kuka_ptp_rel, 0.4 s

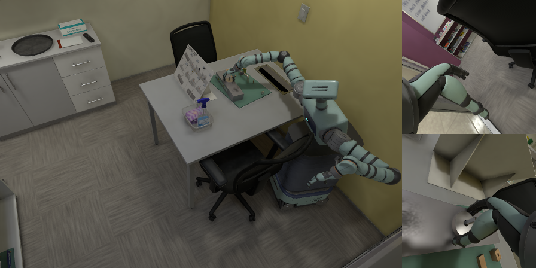R joints 94 111 -87 86 108 -51 36, 557 -597 84, -2 0 -100, 93 -36 -2, 64, tips 13 1 105, 20 78 105, 5 78 105. L joints -49 65 94 133 127 -88 39, 326 455 175, 0 0 -100, -100 0 0, 81, tips 13 10 103, 18 -89 104, 3 -89 105. Torso joints 83. Base. Camera 1088 1104 1440, -12 -65 -75, -99 16 2

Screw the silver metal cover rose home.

R: PTP_REL {A1 -2.48, A2 -4.55, A3 -0.09, A4 -16.49, A5 42.26, A6 -10.08, A7 -60.44}
R: GRIP(47.2)
R: SET_thumb({thumb_x 0.4, thumb_y 7.3, thumb_z 0.1})
R: SET_index({index_x 0.0, index_y -6.3, index_z 0.1})
R: SET_middle({middle_x 0.0, middle_y -6.4, middle_z 0.0})
